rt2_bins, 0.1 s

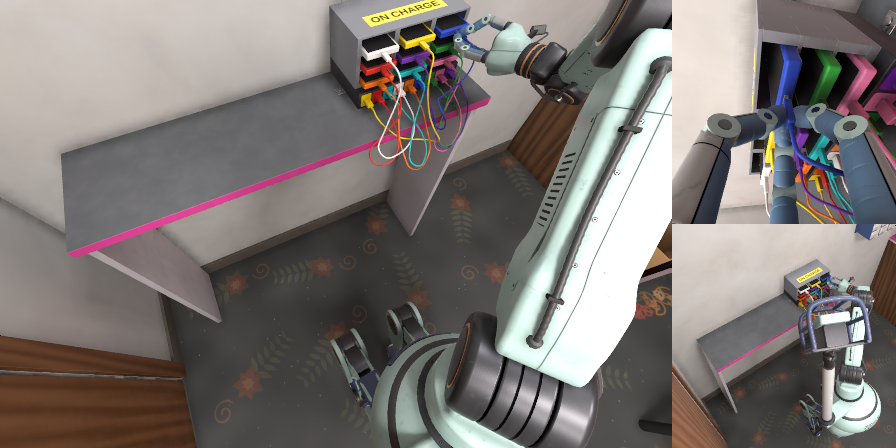R 543 -365 990, 96 21 -17, -23 32 -92, 3, tips 0 -5 145, 7 11 146, -9 6 147. Base. Head -25 62. Camera 40 183 1389, 43 -20 -88, -42 -91 0

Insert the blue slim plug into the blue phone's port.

0 129 129 128 128 128 128 254 128 128 128 128 128 128 128 128 128 128 128 128 128 128
